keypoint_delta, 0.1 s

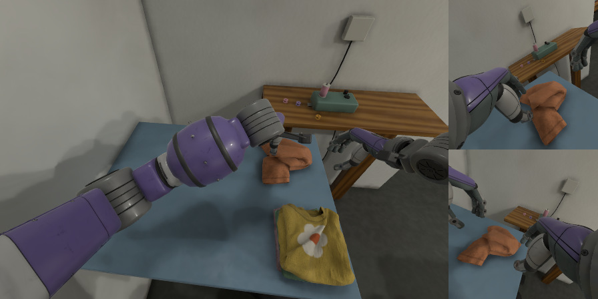R 304 415 347, -30 94 18, 8 -16 98, 43, tips 15 18 124, 21 76 125, 4 76 125, -13 76 122. L 145 407 392, 21 97 10, -25 16 -95, 43, tips 15 -18 124, 21 -76 126, 4 -76 125, -13 -76 122. Base. Head 8 48. Camera 544, 0 74 67, 100 0 0

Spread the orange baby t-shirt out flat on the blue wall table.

R491501507503500507502500498t500500500i500499500m500499500r500499500 L477503510501500503503495511t500500500i500499500m500500500r499500501 B500500500
